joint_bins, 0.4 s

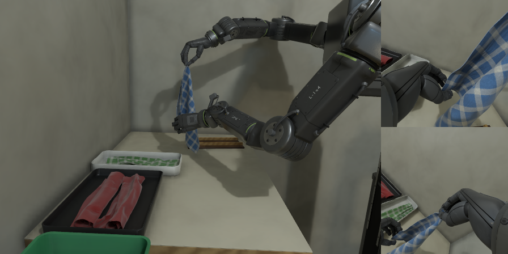R joints 110 55 -107 111 60 -38 50, 590 -157 360, 31 15 -94, 85 40 34, 0, tips 14 39 102, 17 47 105, 3 47 105, -11 43 102, -23 44 92. L joints 29 1 -53 79 -28 -42 130, 599 -117 137, 49 -76 -42, -84 -54 0, 16, tips 13 -26 104, 18 -54 105, 4 -55 105, -10 -53 102, -24 -54 92. Torso joints 845. Base. Camera 282 870 373, 27 -93 -24, -96 -28 2

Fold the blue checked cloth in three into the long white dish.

128 128 128 128 128 128 128 0 128 128 128 128 128 128 128 128 128 128 128 128 128 128 128 128 127 129 127 126 127 129 21 128 125 129 128 133 128 128 133 128 128 133 128 128 133 128 128 128 128 128
